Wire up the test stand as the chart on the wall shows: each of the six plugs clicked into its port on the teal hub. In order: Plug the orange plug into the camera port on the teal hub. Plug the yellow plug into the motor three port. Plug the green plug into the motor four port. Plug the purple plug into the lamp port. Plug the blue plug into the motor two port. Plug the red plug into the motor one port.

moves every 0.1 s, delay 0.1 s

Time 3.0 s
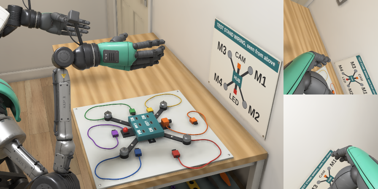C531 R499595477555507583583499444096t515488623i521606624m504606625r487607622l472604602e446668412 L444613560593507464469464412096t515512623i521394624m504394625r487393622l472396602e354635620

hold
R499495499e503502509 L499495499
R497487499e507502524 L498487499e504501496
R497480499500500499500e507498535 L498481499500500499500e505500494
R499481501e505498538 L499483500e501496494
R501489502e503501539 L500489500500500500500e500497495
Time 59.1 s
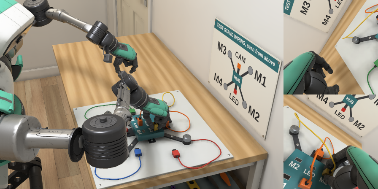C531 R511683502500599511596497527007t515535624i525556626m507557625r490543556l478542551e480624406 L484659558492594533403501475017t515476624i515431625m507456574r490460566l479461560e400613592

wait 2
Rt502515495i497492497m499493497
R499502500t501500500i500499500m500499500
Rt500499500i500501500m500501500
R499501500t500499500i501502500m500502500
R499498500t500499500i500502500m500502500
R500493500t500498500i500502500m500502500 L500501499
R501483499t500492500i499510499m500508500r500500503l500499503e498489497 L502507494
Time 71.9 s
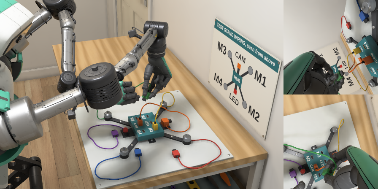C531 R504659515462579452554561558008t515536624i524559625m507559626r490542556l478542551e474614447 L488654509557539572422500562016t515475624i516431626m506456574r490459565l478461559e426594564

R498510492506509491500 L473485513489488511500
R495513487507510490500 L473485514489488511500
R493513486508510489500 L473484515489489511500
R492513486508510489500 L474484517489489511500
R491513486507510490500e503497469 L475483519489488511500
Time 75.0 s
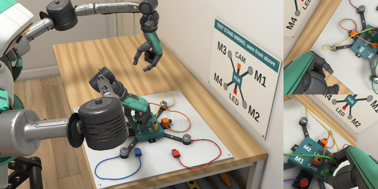C531 R497679499504600499596497526008t515536624i524559625m507559626r490542556l478542551e479615409 L499648549443582500418443501016t515475624i516431626m506456574r490460566l478461559e427609573

R511499501501498499500
R507499501
Re499496501
R499500500500500499500
hold
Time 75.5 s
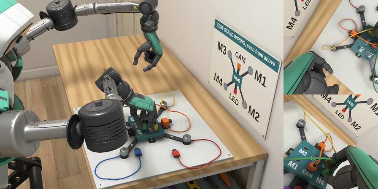C531 R501679499505600500596496528008t515536624i524559625m507559626r490542556l478542551e478614408 L499648549443582500418443501016t515475624i516431626m506456574r490460566l478461559e427609573

hold
R500500501
R499502501501500500500
R499504501
R500505500
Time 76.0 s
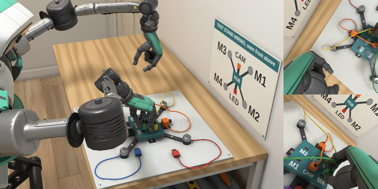C531 R500680500505600500596495528008t515536624i524559625m507559626r490542556l478542551e479615409 L499649549443582500418443501016t515475624i516431626m506456574r490460566l478461559e427609573

R500504500
R499505499
R499506499
R499507500
hold
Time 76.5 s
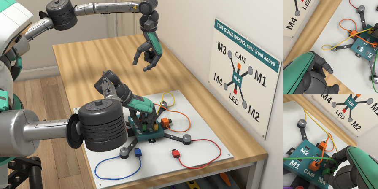C531 R501680500506600501596494528008t515536624i524559625m507559626r490542556l478542551e479615409 L499648549443582500418443501016t515475624i516431626m506456574r490460566l478461559e427609573

hold
R500503500
R500499500
R500497499
R499495499
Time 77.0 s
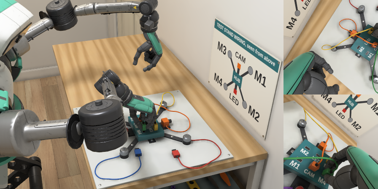C531 R501680500505600500596495528008t515536624i524559625m507559626r490542556l478542551e479615409 L499649549443582500418443501016t515475624i516431626m506456574r490460566l478461559e427609573

R499495500
hold
hold
hold
R501501500
R501501499499499500500
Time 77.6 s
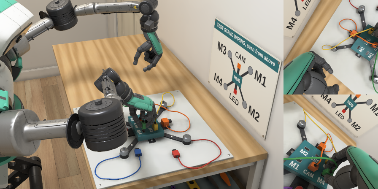C531 R501679500505600500596495528008t515536624i524559625m507559626r490542556l478542551e479615408 L499648549443582500418443501016t515475624i516431626m506456574r490460566l478461559e427609573

R500503499
R500504500500500500500
R500505500
R500504500
R500504500
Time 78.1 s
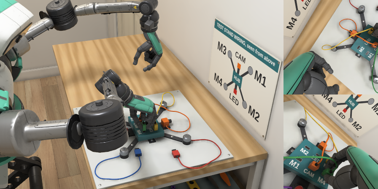C531 R501681499505600500596495529008t515536624i524559625m507559626r490542556l478542551e479616409 L499648549443582500418443501016t515475624i516431626m506456574r490460566l478461559e427609573

R500505500
hold
hold
R500507500t503525490i498490496m498488494r500501500
R500509500t504531486i497487494m498485492
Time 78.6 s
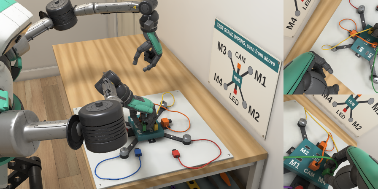C531 R501681499506600500596495529008t515536624i524558625m507559626r490542556l478542551e479616409 L499648549443582500418443501016t515475624i516431626m506456574r490460566l478461559e427609573

R500509500
R500510499
R500511499t505531486
R500512499
R500511500
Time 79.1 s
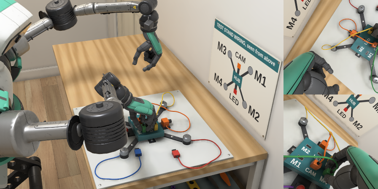C531 R501683500506600500596494529007t515536624i523558625m505558625r490543556l478542551e479617409 L499648549443582500418443501016t515475624i516431626m506456574r490460566l478461559e427609573

R500513500
hold
R500512499
R500507499e500498501
R500502500
